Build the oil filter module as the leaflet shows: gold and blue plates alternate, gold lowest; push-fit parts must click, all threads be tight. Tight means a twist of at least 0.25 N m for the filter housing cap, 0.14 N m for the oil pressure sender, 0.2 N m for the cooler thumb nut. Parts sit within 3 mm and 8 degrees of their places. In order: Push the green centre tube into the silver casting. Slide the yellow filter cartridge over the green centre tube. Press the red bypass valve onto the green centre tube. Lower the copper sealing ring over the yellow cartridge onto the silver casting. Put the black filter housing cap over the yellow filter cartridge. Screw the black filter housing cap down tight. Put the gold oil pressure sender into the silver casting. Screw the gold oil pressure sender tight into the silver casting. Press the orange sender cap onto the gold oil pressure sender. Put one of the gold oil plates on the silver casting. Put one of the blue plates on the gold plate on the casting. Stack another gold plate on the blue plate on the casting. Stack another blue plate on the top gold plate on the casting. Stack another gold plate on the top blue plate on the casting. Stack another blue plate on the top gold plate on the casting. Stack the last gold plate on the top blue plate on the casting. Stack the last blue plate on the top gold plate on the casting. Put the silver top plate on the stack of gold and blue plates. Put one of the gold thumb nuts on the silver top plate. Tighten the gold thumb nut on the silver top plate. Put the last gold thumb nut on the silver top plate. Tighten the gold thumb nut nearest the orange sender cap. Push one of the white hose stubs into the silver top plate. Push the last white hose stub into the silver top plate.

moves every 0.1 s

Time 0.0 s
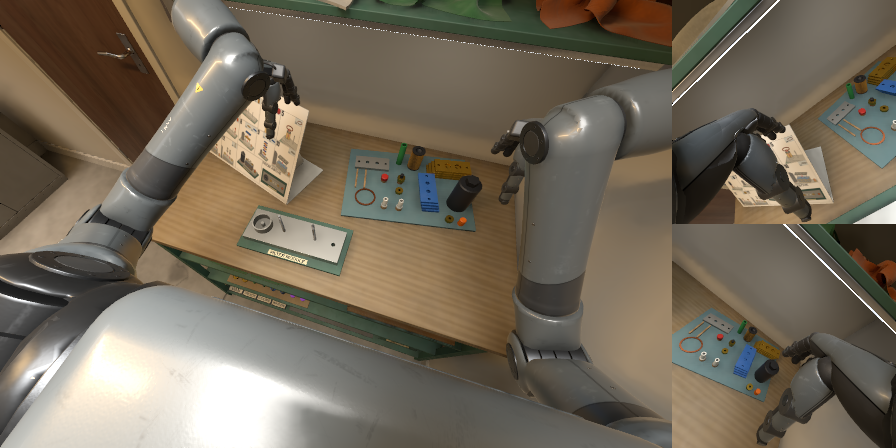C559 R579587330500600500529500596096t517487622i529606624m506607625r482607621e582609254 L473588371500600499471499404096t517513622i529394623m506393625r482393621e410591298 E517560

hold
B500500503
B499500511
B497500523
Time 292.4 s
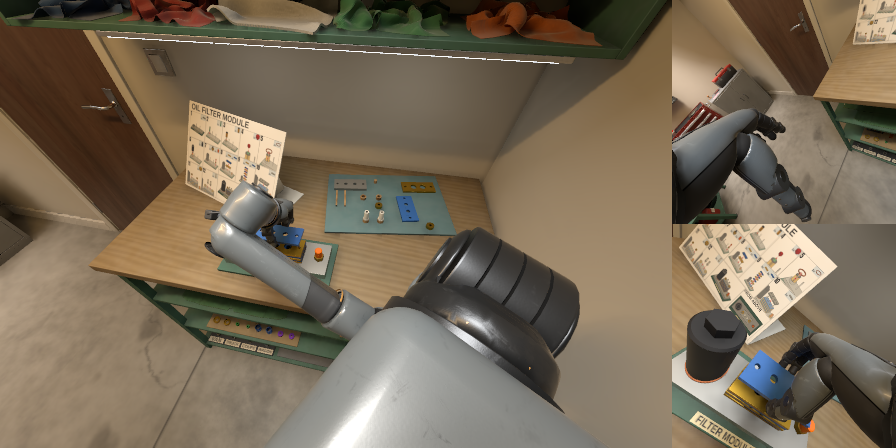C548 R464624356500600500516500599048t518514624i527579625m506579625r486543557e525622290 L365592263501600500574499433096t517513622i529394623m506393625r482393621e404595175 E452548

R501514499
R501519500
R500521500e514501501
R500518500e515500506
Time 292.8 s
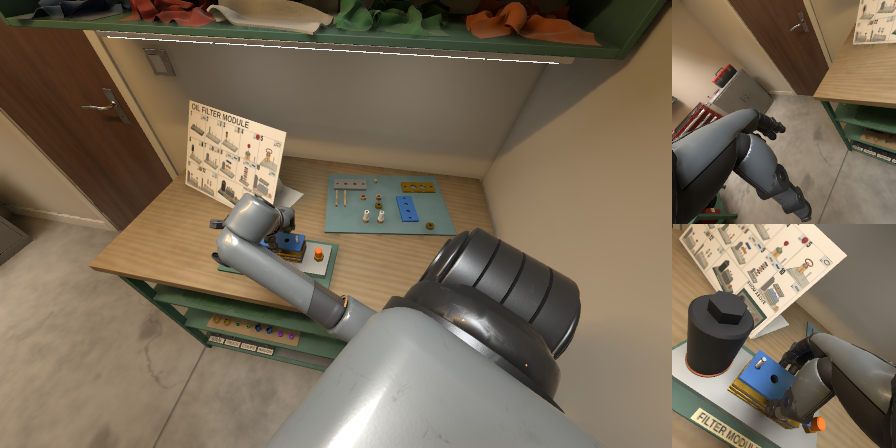C548 R464632356500600500516500599048t517515624i527580625m506579625r486543557e529623288 L365592263501600500574499433096t517513622i529394623m506393625r482393621e405595176 E452548

R500510500e511500506
R500504500e505500503
hold
hold
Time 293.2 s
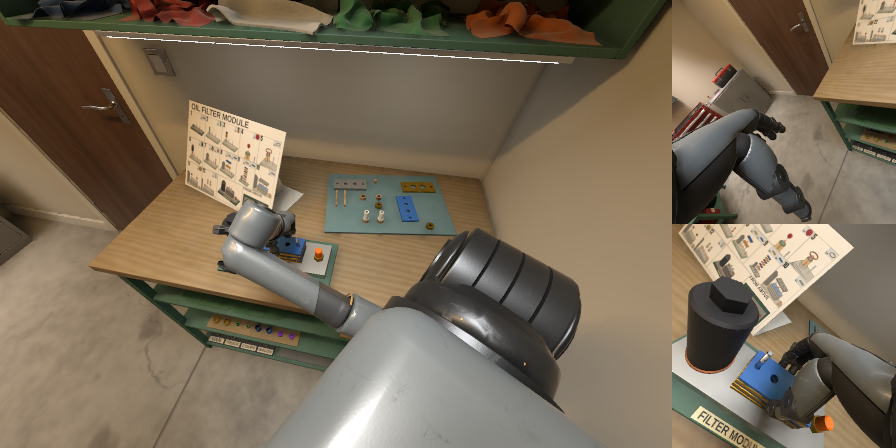C548 R464635356500600500516500599048t517515624i527580625m506579625r486543557e532623290 L365592263501600500574499433096t517513622i529394623m506393625r482393621e404595176 E452548

hold
R501500500t501519497i500491499m500490498
Rt500506500i500497500m500497500e502499504
R500499500t500499500i500501500m500501500
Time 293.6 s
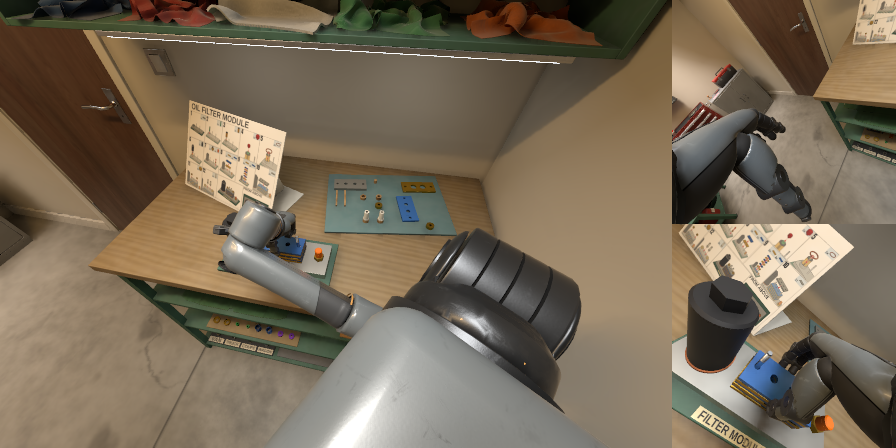C548 R464635356500600500516500599049t517514624i527580625m506579625r486543557e532623290 L365592263501600500574499433096t517513622i529394623m506393625r482393621e404595176 E452548

Rt500499500i500501500m500501500e502499505
Rt500499500i500502500m500502500
Rt500498500i500502500m500502500
Rt500495500i501505500m500505500r500499502
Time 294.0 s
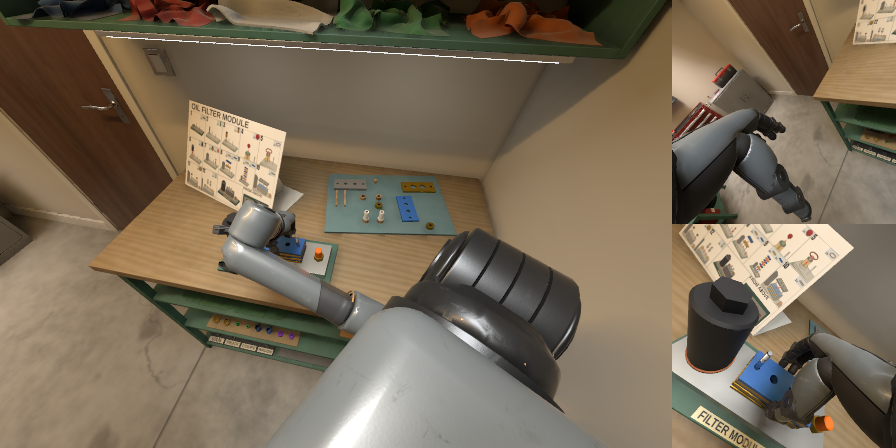C548 R464635356500600500516500599054t517511624i527582625m506582625r486543557e533623292 L365592263501600500574499433096t517513622i529394623m506393625r482393621e404595175 E452548

Rt500493500i501506500m500507500r500499505
Rt500495500r500498506
Rr500498506
R500499500r500499505
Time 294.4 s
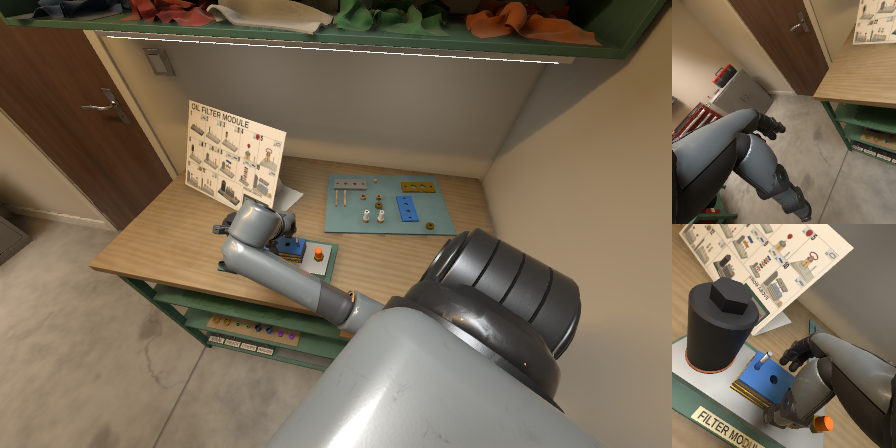C548 R464635356500600500516500599066t517505624i527588625m506588625r487540563e533623292 L365592263501600500574499433096t517513622i529394623m506393625r482393621e404595175 E452548

R500494500e502498507
R501486500r500500502e500497511
R505476504
R509470510500499500500
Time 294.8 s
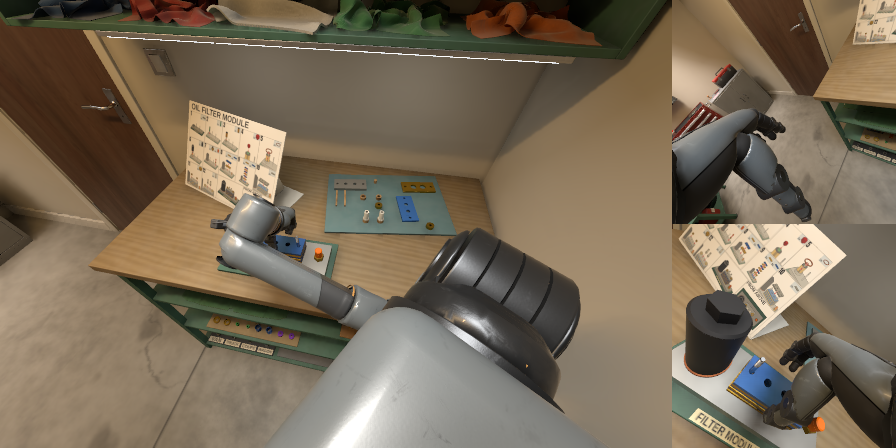C548 R465629357500600500516500599067t517505624i527588625m506588625r487540566e532622295 L365592263501600500574499433096t517513622i529394623m506393625r482393621e404595175 E452548

R519473521e498497511
R528481531500498500500e505497510
R534492537
R537499539500499500500
